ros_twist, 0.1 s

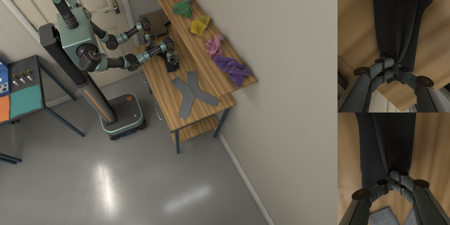R 640 -98 853, 14 0 -99, 99 0 14, 0, tips 0 -7 145, 12 1 147, -12 3 147. L 531 172 852, 5 -4 -100, -68 -74 -1, 0, tips 0 6 146, 12 -7 147, -12 -6 146. Base. Camera 263 -1140 2148, 11 43 -90, 93 -37 -6

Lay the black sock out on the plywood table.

right_twist: {linear: {x: -0.004, y: -0.003, z: 0.002}, angular: {x: 0.00, y: 0.00, z: 0.00}}
right_gripper: {position: 0.000}
right_thumb: {thumb_x: 0.000, thumb_y: 0.000, thumb_z: 0.000}
right_index: {index_x: 0.000, index_y: 0.000, index_z: 0.000}
right_middle: {middle_x: 0.000, middle_y: 0.000, middle_z: 0.000}
left_twist: {linear: {x: 0.000, y: 0.000, z: 0.000}, angular: {x: 0.00, y: 0.00, z: 0.00}}
left_gripper: {position: 0.000}
left_thumb: {thumb_x: 0.000, thumb_y: 0.000, thumb_z: 0.000}
left_index: {index_x: 0.000, index_y: 0.000, index_z: 0.000}
left_middle: {middle_x: 0.000, middle_y: 0.000, middle_z: 0.000}
cmd_vel: {linear: {x: -0.053, y: -0.006}, angular: {z: 0.00}}
